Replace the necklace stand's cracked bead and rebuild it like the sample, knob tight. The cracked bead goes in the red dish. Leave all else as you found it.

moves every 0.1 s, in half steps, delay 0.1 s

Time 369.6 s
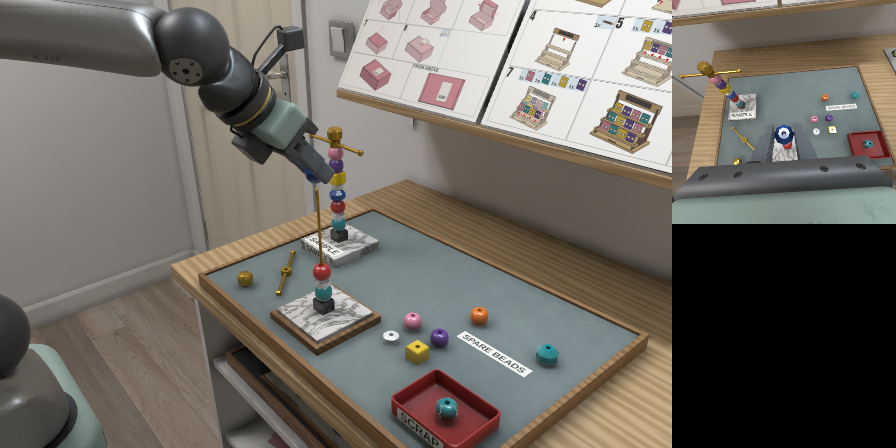C526 R496566428551576540562500421027e376514399

R500512500
R500528500
R500548500
R500562500
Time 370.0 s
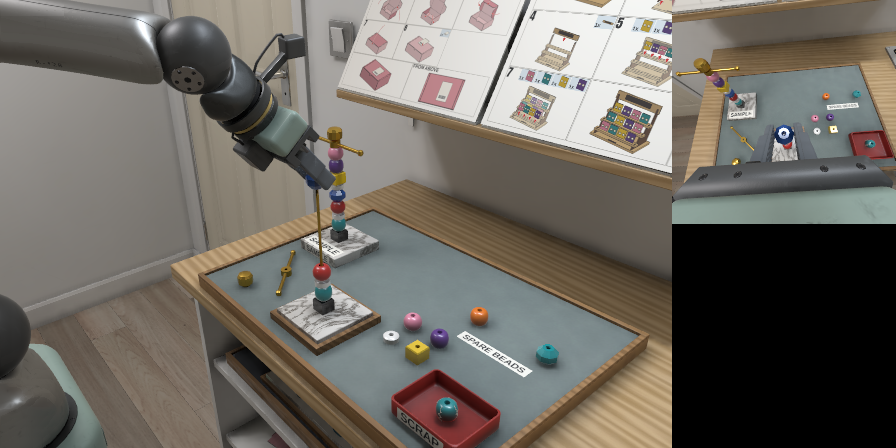C526 R496571428551576540562500422027e377514399

R500574500
R500582500
R500580500
R499570498
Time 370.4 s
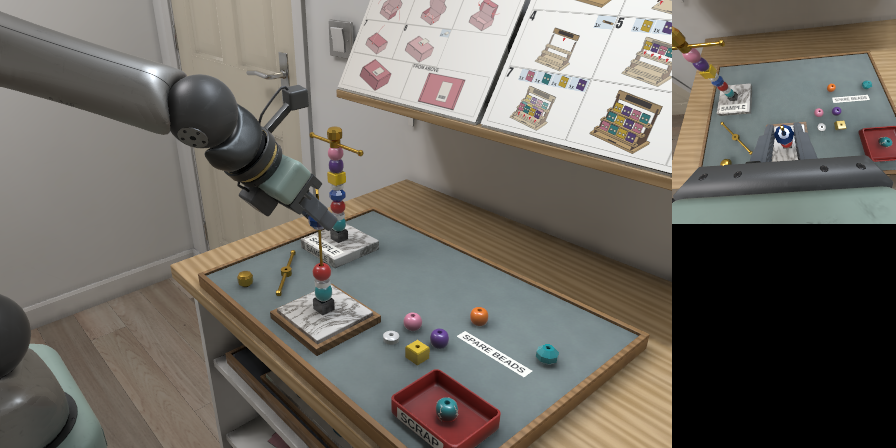C526 R496588429551576540562500422027e381513400

R500552500
R500532500
R498516499
hold
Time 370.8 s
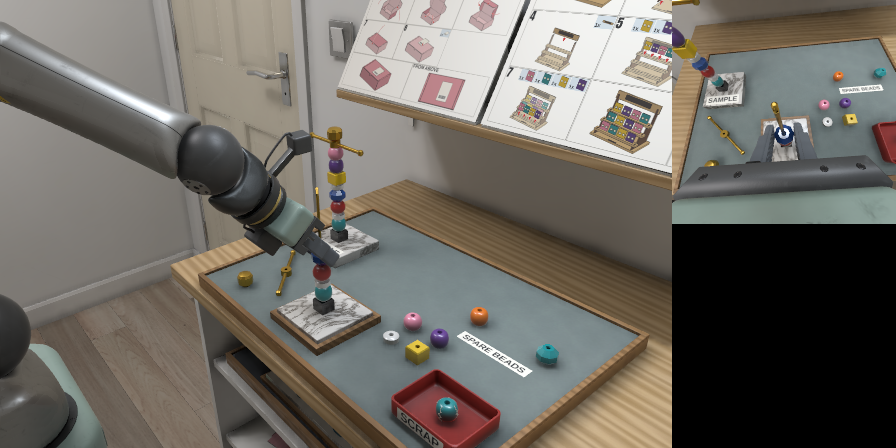C526 R496597428551576540562500421027e384513401

R500502500
hold
R500502500499500502515
hold
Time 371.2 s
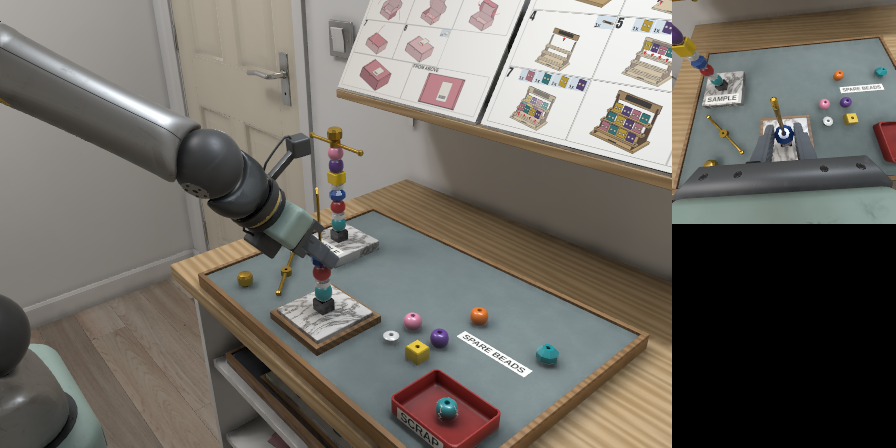C526 R496597428551577540562500421028e384513401

hold
hold
R497496497
R478490484
R463486467
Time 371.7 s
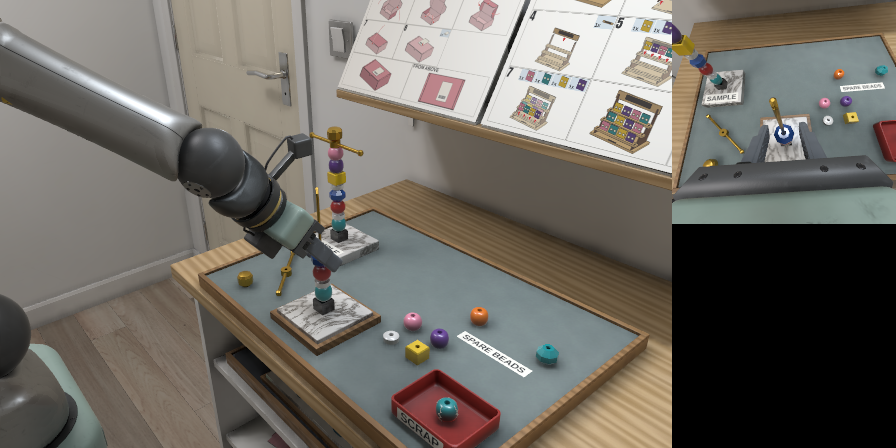C526 R495597428550577540562500421042e382513400

R471490452
R497502442
R535522443500500500500
R569538452
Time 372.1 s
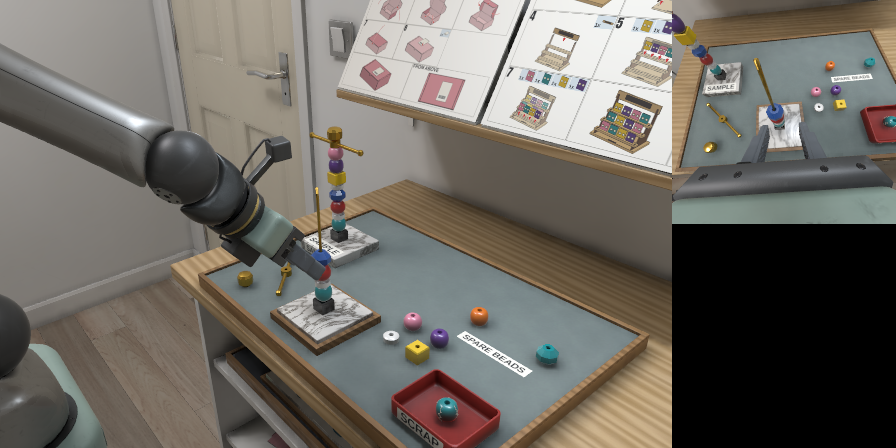C526 R492596417550577540562500421042e382513399

R588546473
R590546493
R579540505
R562532510
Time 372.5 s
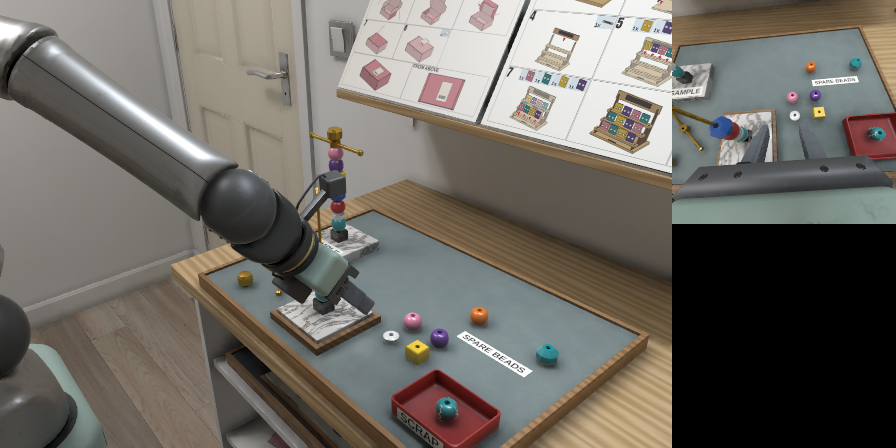C526 R510606412550577540562500422042e407516408

R534516508
R511504503
R500498500
hold
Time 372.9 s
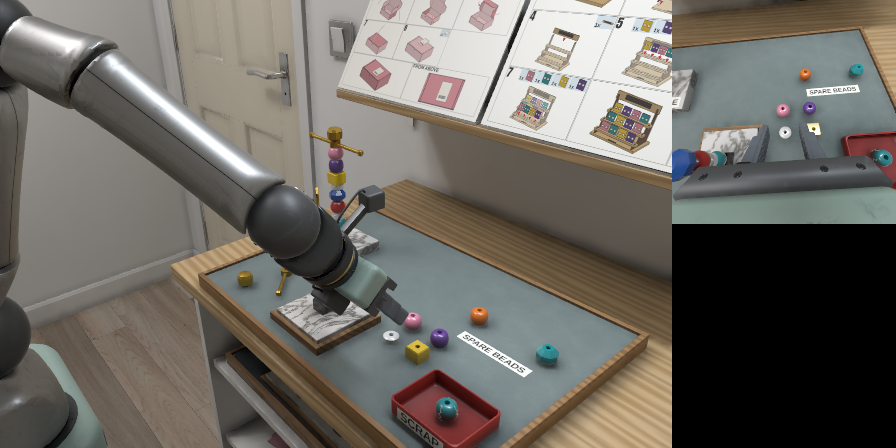C526 R516609413550577540562500421042e412517410

hold
hold
R506528505
R511552509
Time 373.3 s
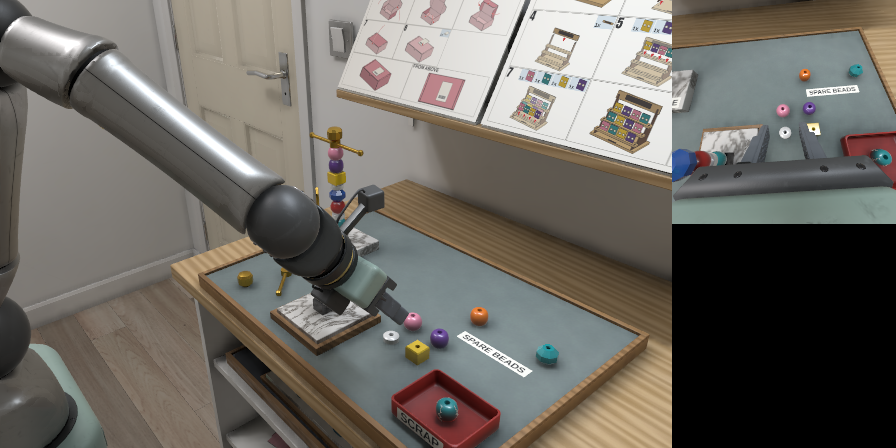C526 R517611414551577540562500421042e413518410

R511556509
R507542504
R505522503
hold
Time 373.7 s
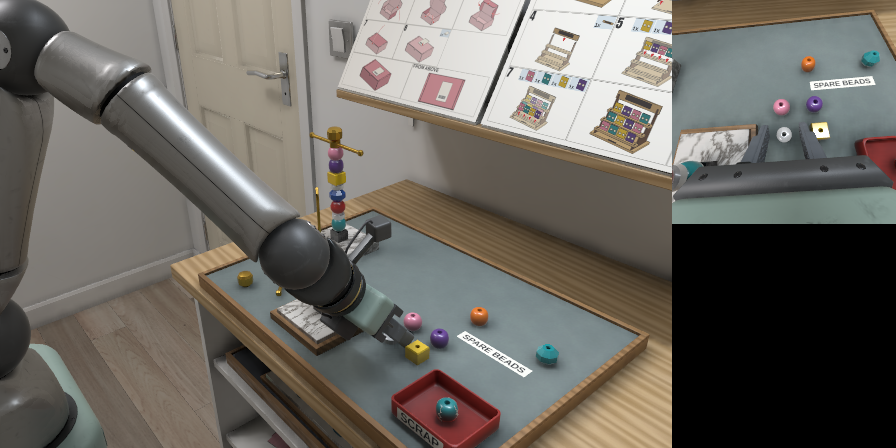C526 R519621415550577540562500421042e420520412

hold
R500500500500500500460
R500500500500500500460
R500500500500500500469
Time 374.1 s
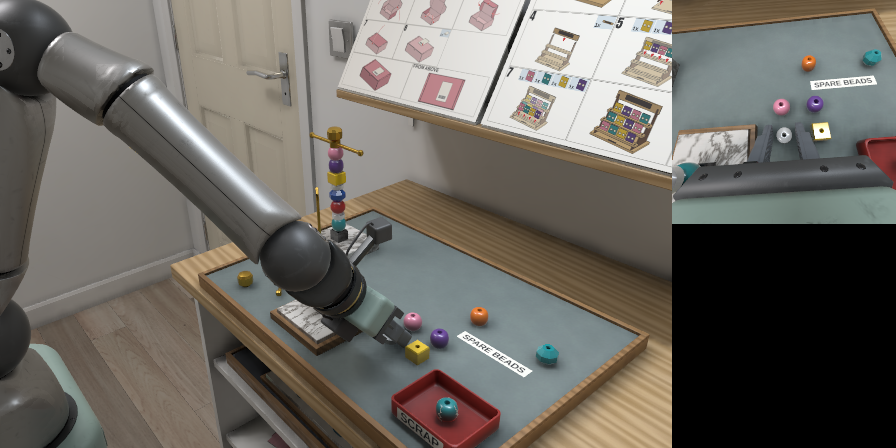C526 R519621415550577540562500421022e420520412

hold
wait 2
R500470500
R498438501
R490412501
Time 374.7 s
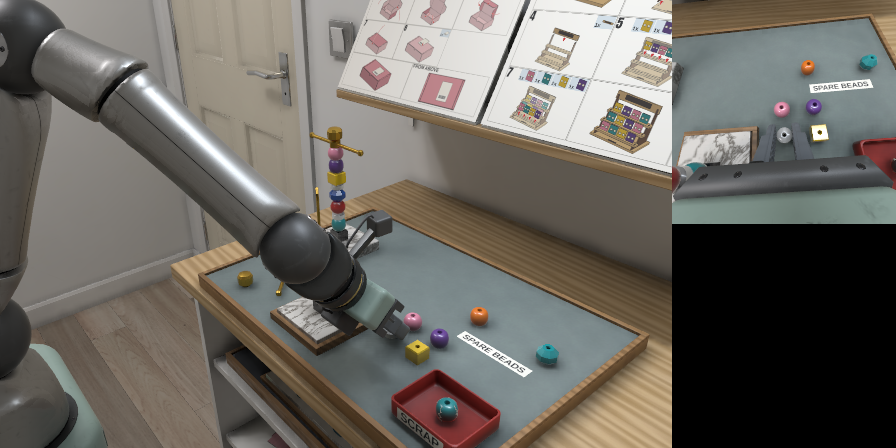C526 R519614415551577540562500421022e416519411

R484400503
R476394503
R472396504
R470396503
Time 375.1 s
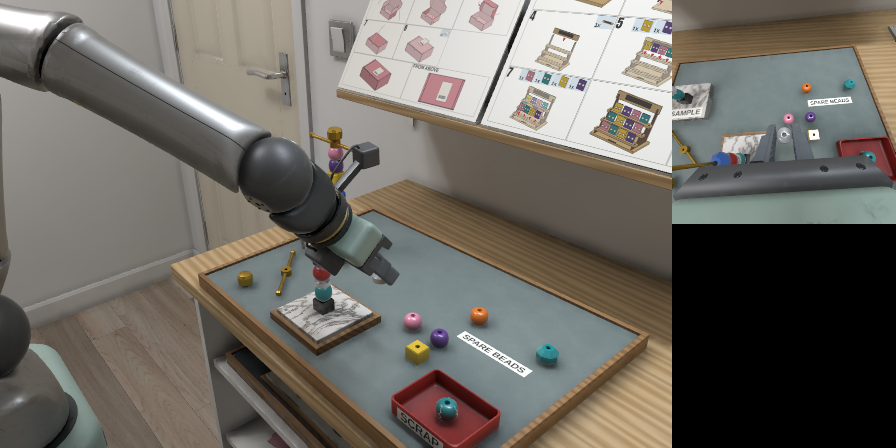C526 R514591416551577539562500421022e400514406

R466396504
R462400512
R457408524
R448430543
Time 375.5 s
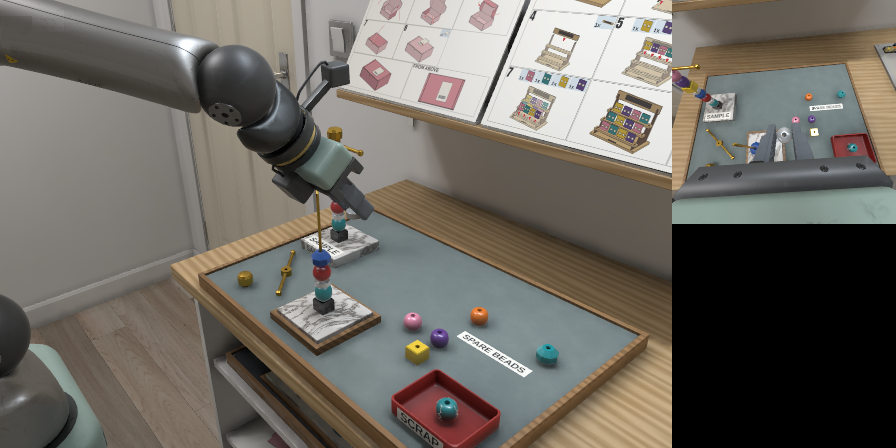C526 R507571418551577539562500421022e389513402

R444454557
R458490548
R477518528
R491520513
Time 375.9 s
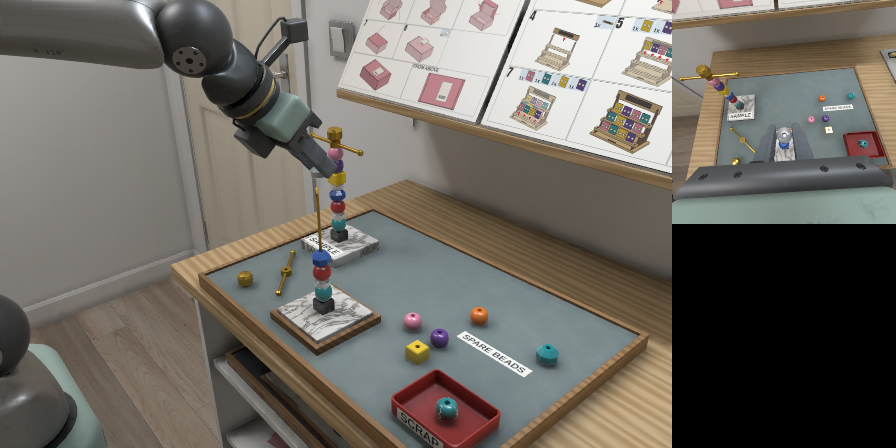C526 R496565428551577539562500421022e376514396

hold
hold
hold
R502514499
R502528499
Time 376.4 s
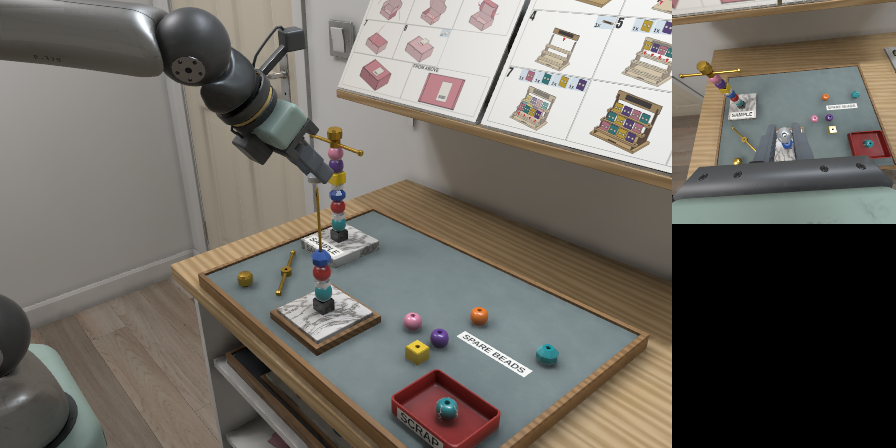C526 R496567429551577540562500421022e376514396

R500542500
R500550500
R500564500
R500570500
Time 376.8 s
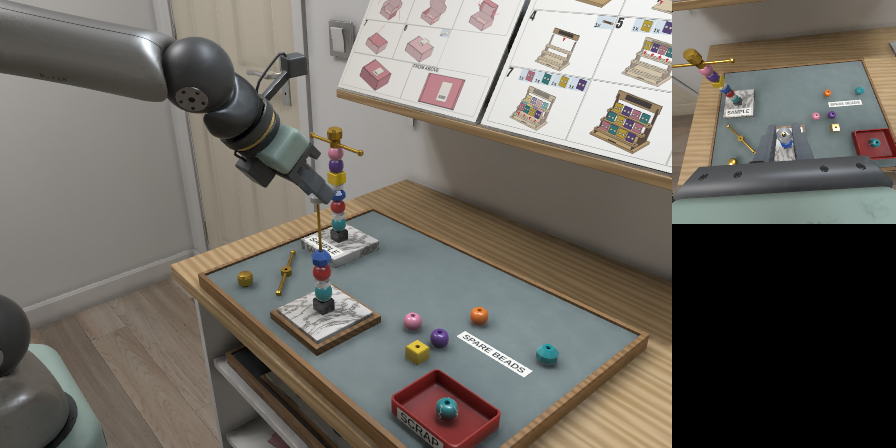C526 R496577429550577540562500421022e378514397

R500564500
R500552500
R499538498
R500524500
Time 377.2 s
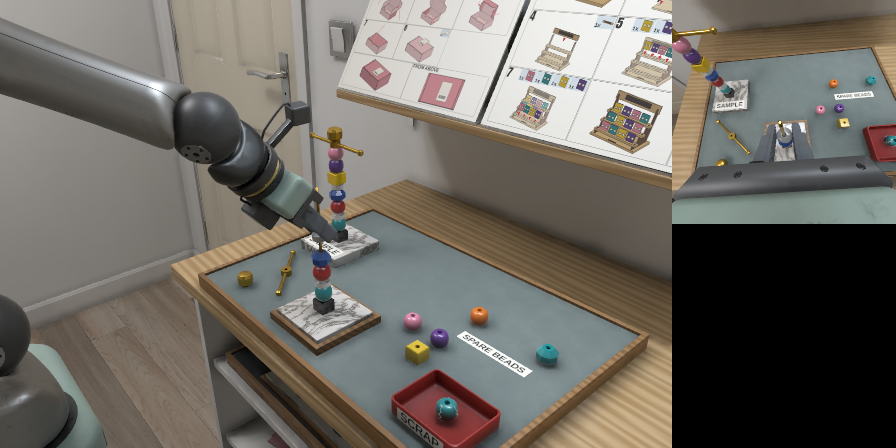C526 R496590428550577540562500421022e382513398

R500512500
hold
hold
hold
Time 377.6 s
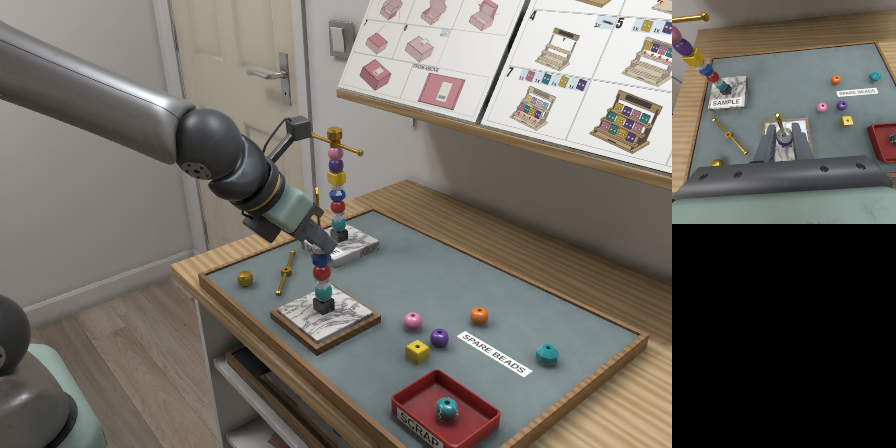C526 R496592428551577540562500421022e382513398

R500500500500500500520
hold
R500500500
hold
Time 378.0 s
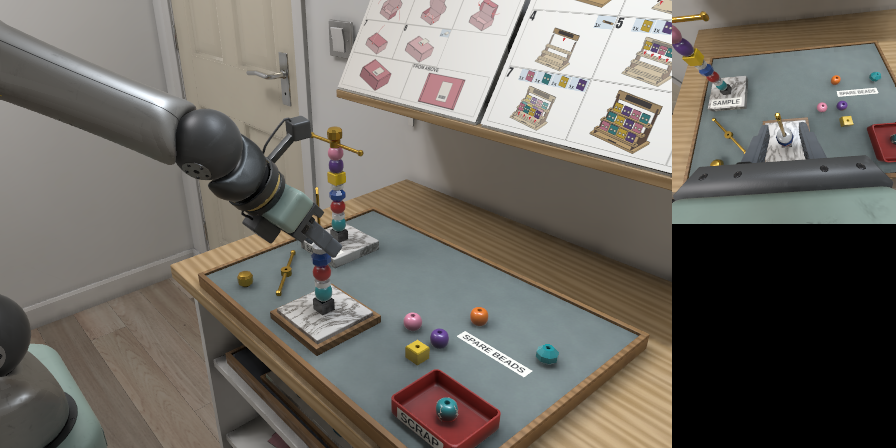C526 R496592428551577540562500421042e382513398

R489496491
R470488476
R464486459
R478496448
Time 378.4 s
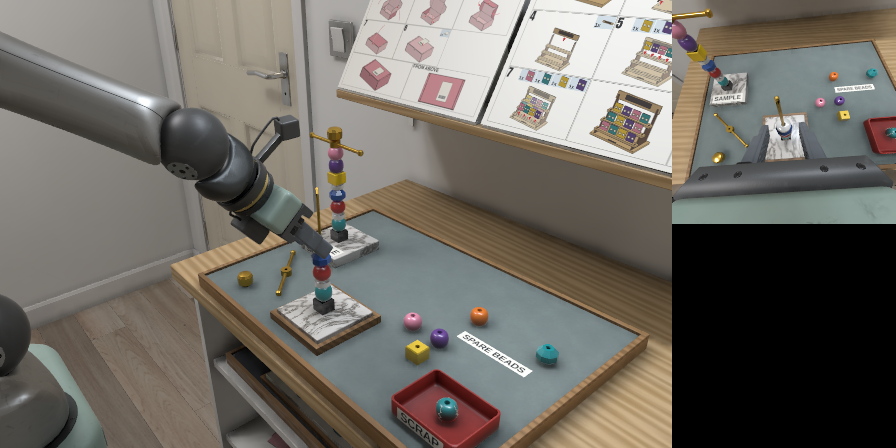C526 R492590425551576540562500421042e379514396

R509514441
R544532438
R571544445
R583546456
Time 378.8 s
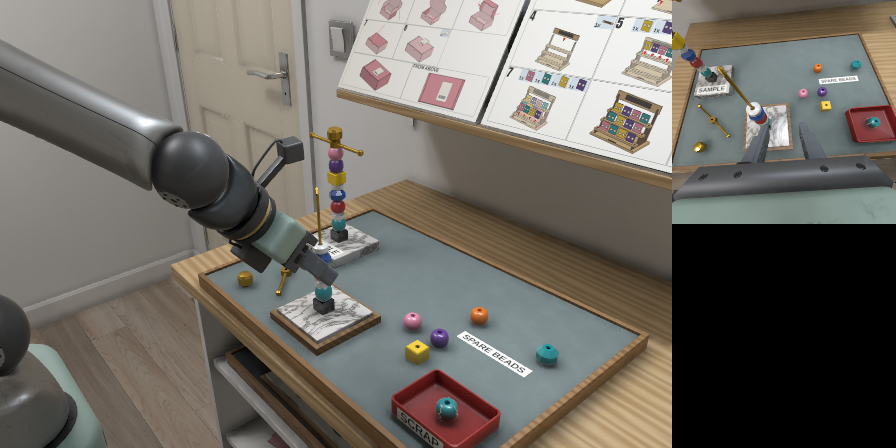C526 R499596410550577540562500421042e388513400

R586546467
R591546476e622526549
R585542483
R571536485
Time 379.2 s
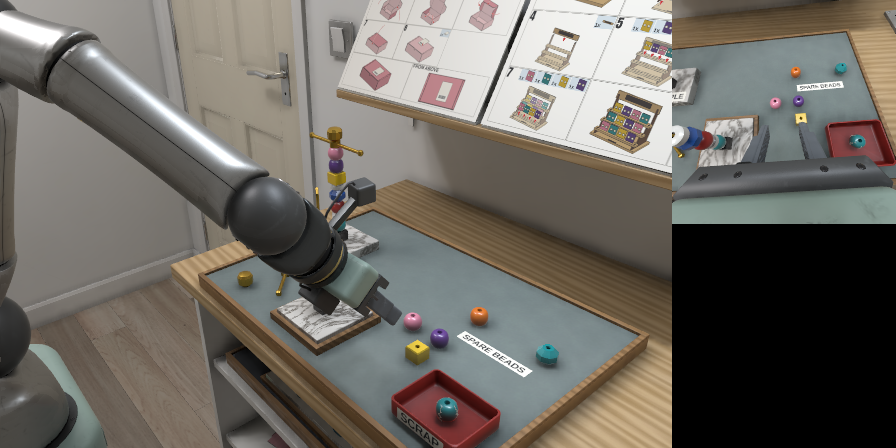C526 R518606405550577540562500422042e414518411

R546522492
R520510498
hold
hold
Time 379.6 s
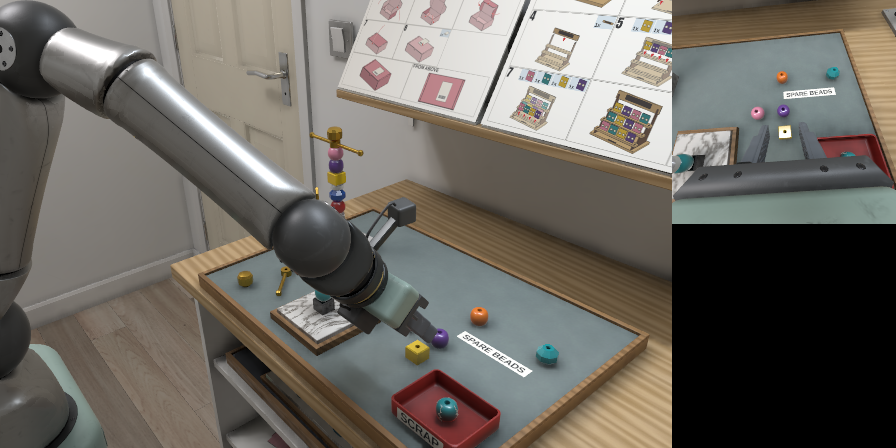C526 R524609404550577540562500421042e422521413

hold
hold
R505526503
R511552507
R511556509
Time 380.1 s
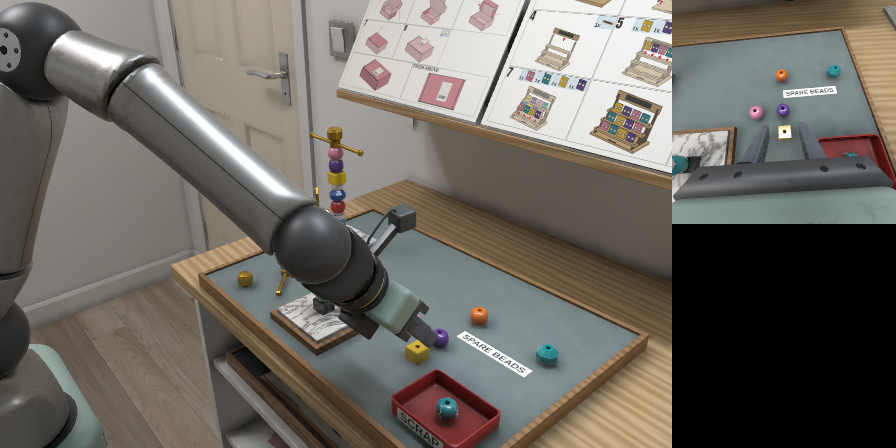C526 R525615404550577540562500421042e425523413

R508542506
R505522503
hold
R498500501
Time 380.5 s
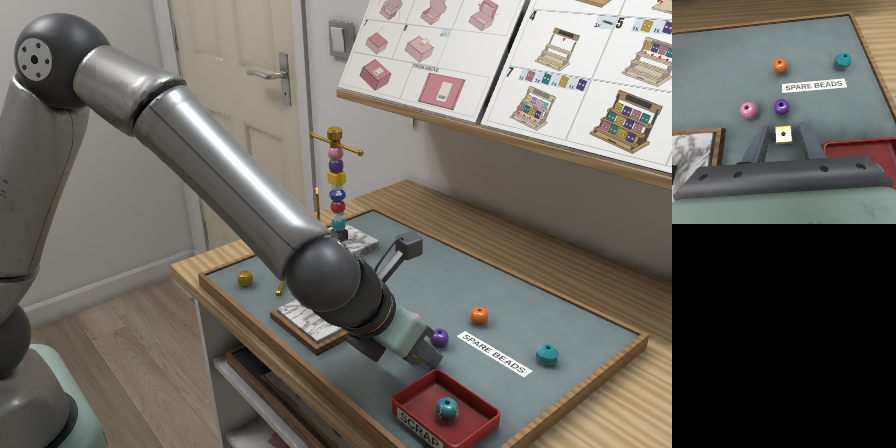C526 R526621405551577540562500421042e429525414

R500500500500500500460
R500500500500500500460
R500500500500500500460
hold
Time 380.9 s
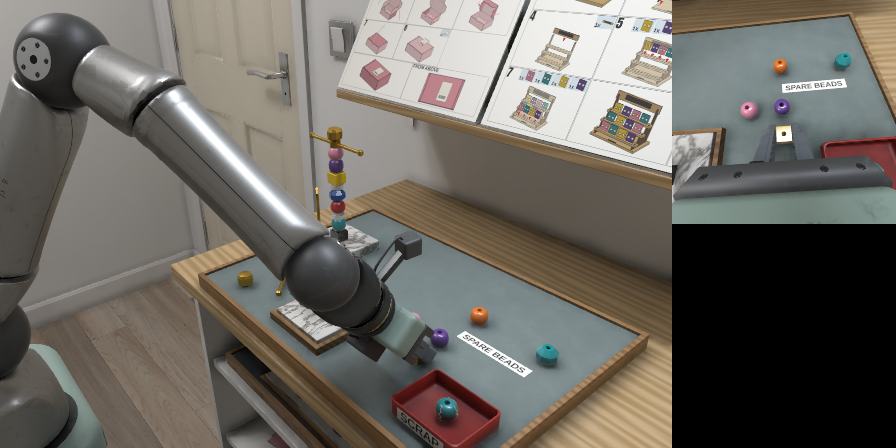C526 R526621405551577540562500421022e429525414

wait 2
R500474500
R499444502
R489420505
R482410510
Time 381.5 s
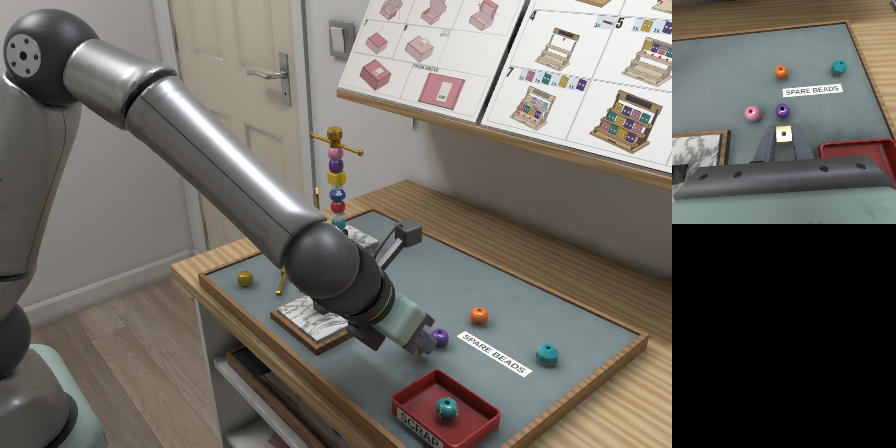C526 R526612406551577540562500421022e422522413

R471406515
R462408520
R456410522
R457412524
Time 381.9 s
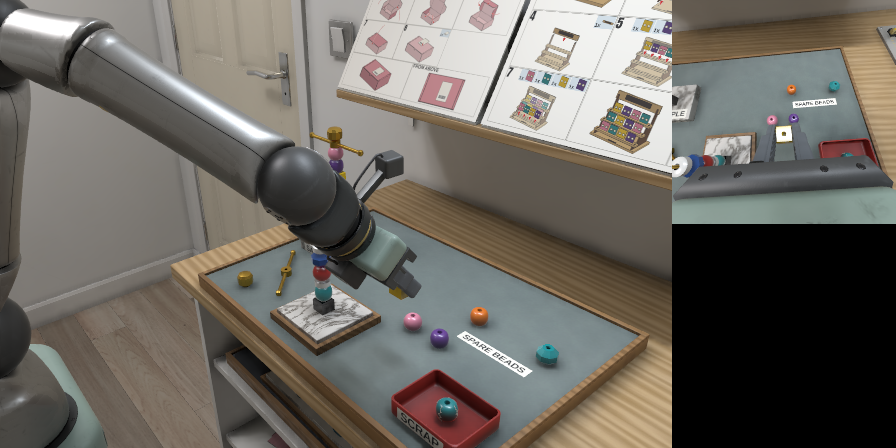C526 R519592409551576540562500421022e405516409

R458414526
R456416526
R452420534
R448428543
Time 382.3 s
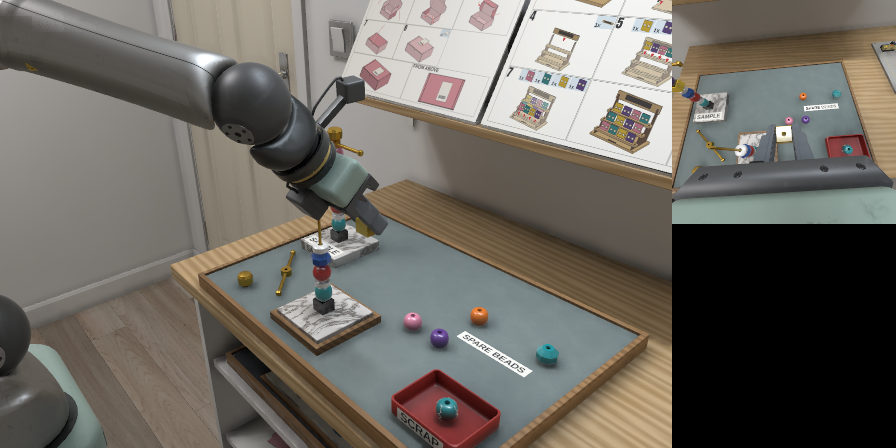C526 R509573415551576540562500421022e388513401

R445448554
R447470558
R462498545
R480520525
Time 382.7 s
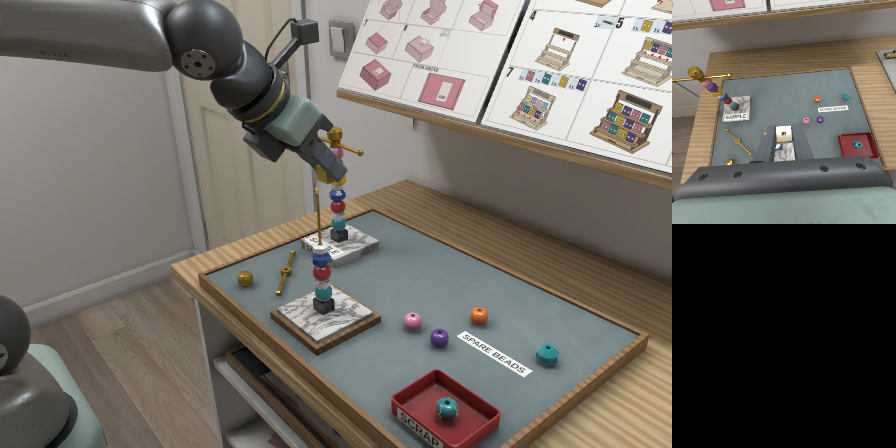C526 R497563426551576540562500421022e377514394

R493520511
hold
R500500500
hold
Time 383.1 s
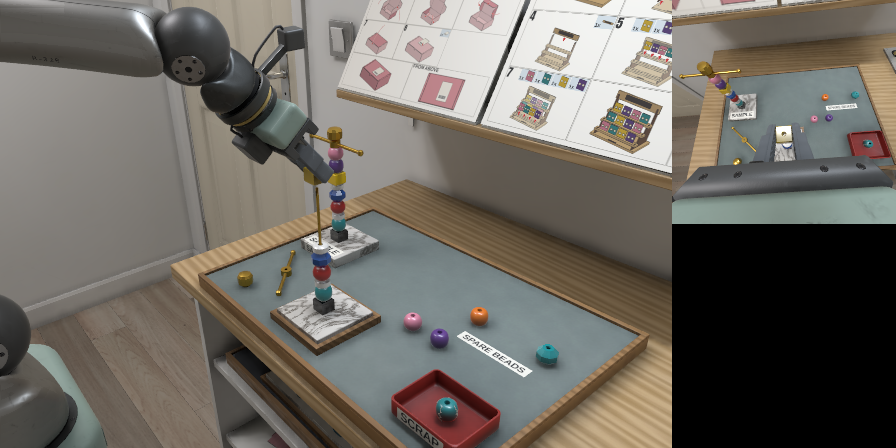C526 R496566428551576540562500421022e376514394

R500502500
R500514500
R500530500
R500550500
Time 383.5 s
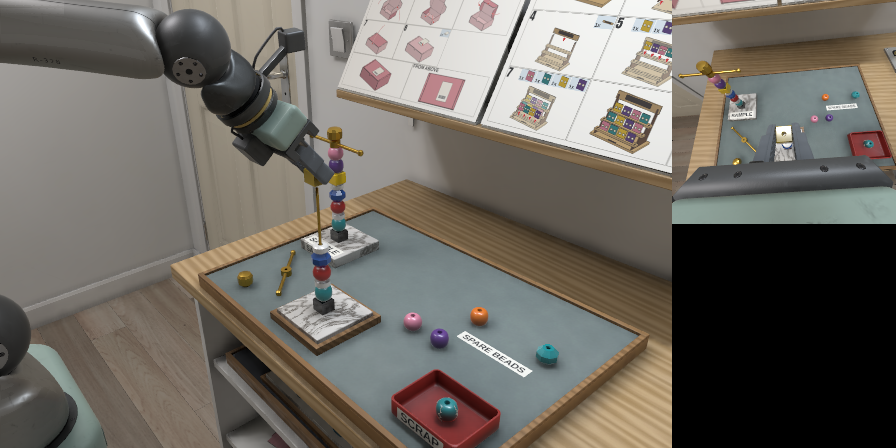C526 R496568428551577540562500421022e377514394

R500564500
R500572500
R500572500
R500556500
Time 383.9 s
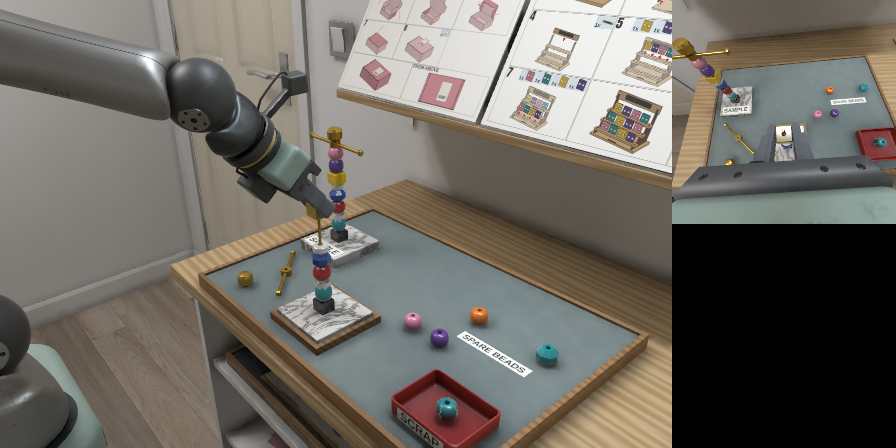C526 R496583428551576540562500421022e380514395

R499534498
R499516498
hold
hold
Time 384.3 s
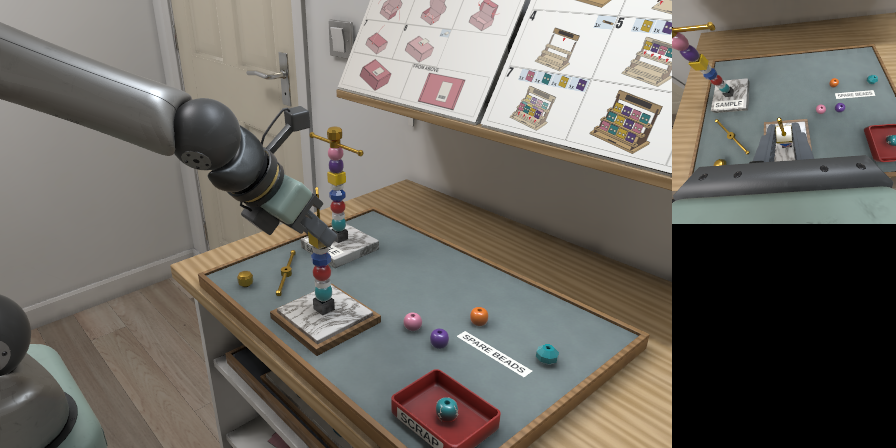C526 R496589428551576540562500421022e381514396

R500502500498500501520
hold
hold
hold
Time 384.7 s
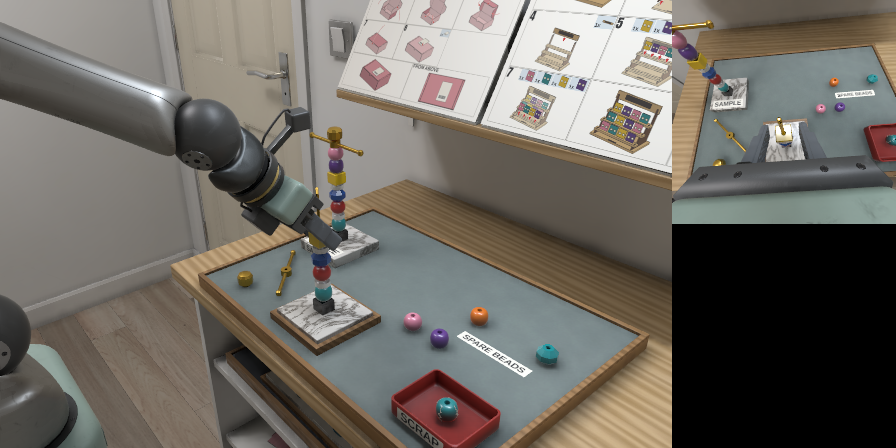C526 R496590428551577539562500421042e381514396

R489494493
R470488478
R466488462
R475496451
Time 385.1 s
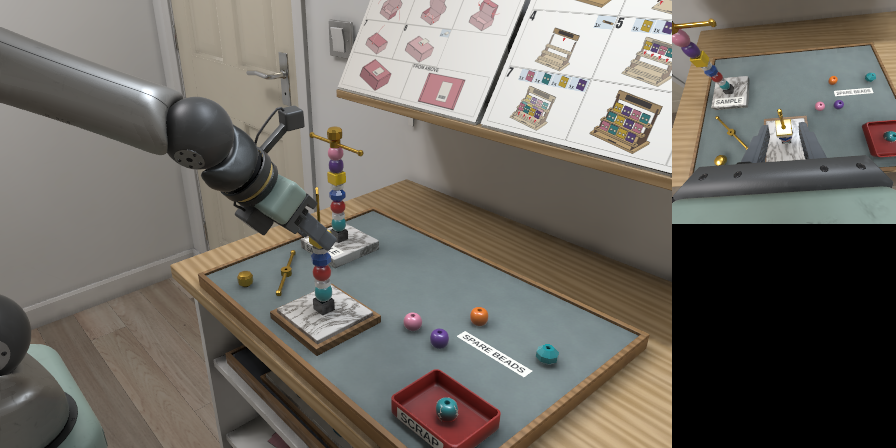C526 R492588425551577539562499421042e375514392

R502512445
R537530443
R565542453
R580544467500500500500
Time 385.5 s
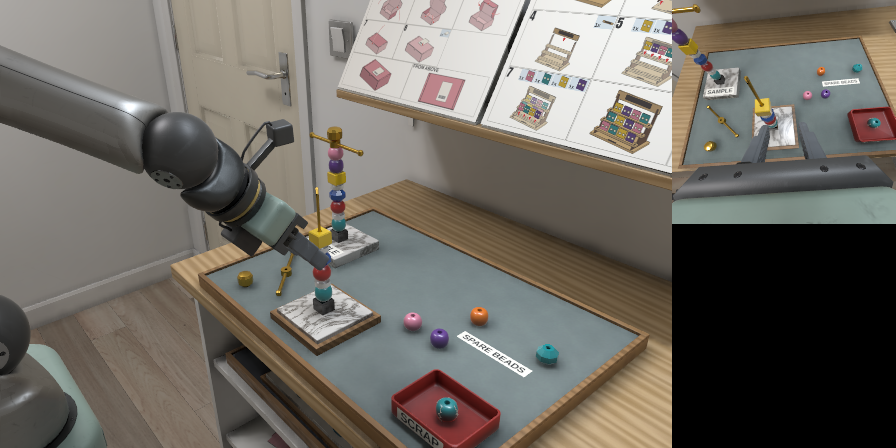C526 R495592413550577540562500421042e384514396

R586542480
R589542491
R589540498
R592540501e613542562
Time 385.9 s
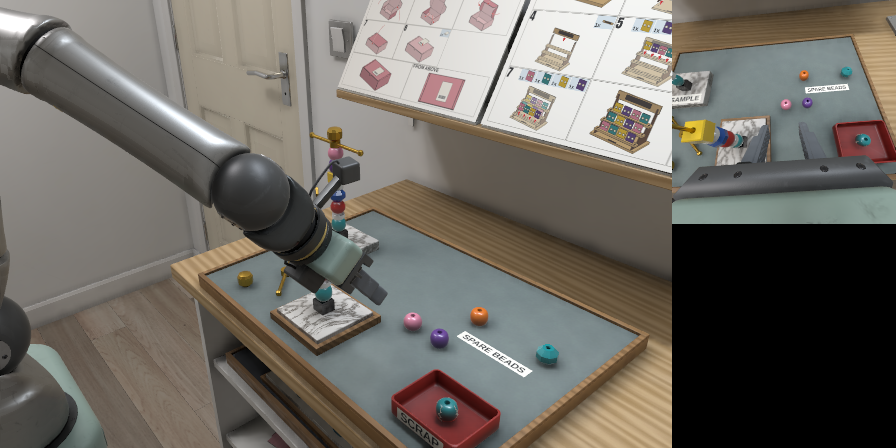C526 R512600410550577540562500422042e405516411

R582536502
R568530502
R544518501
hold
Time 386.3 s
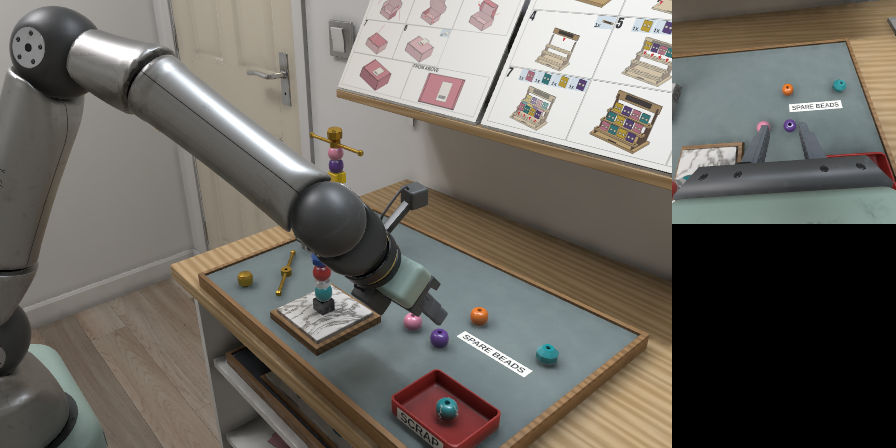C526 R531609410550577540562500422042e428526422

R502500499
hold
hold
hold
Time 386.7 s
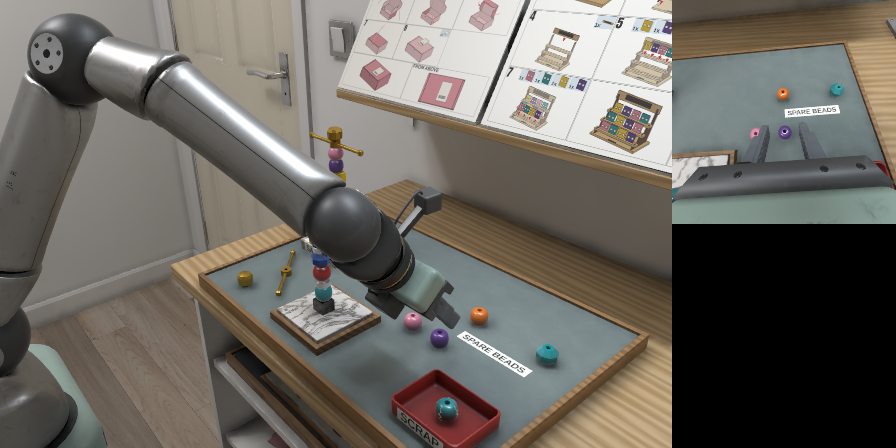C526 R532609410551577540562500421042e428526422

R506526505
R511552509
R511556509
R507542504
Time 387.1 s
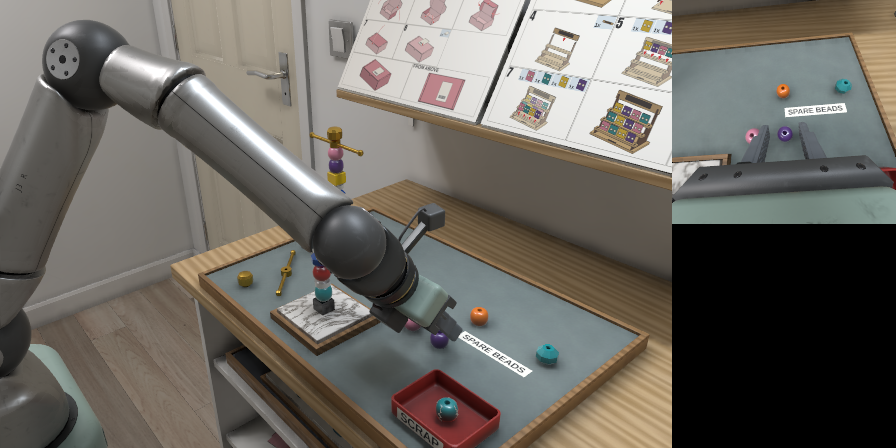C526 R534616411550577540562500421042e432528423

R503522503
R501508502
R500500500
R500500500500500500460
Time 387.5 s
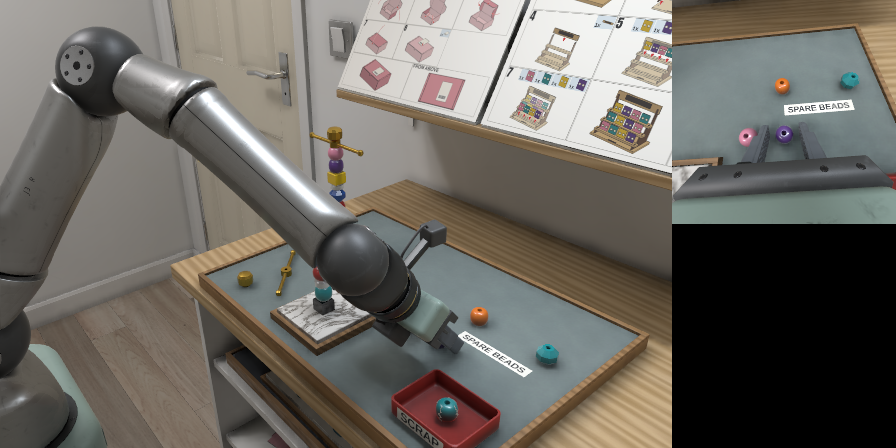C526 R535621412551577540562500421042e435530423

hold
hold
hold
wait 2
R500472500
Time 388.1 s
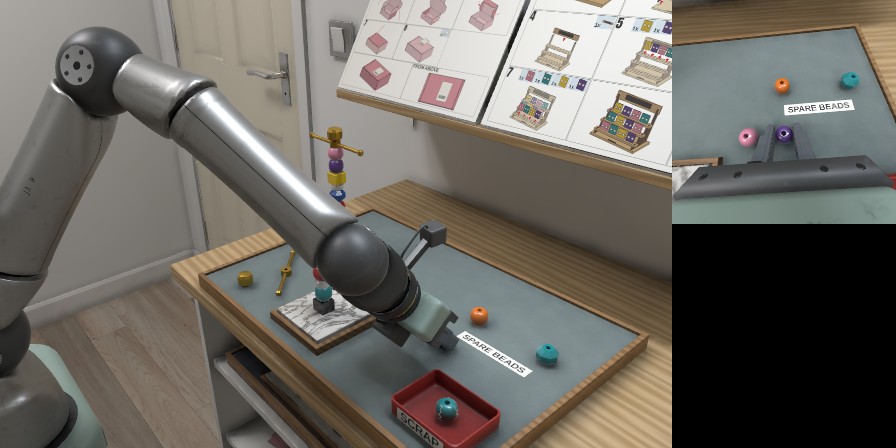C526 R535621412551577540562500421025e435530423

R498442501e473484502
R486418502e456474501
R475408506
R458406507
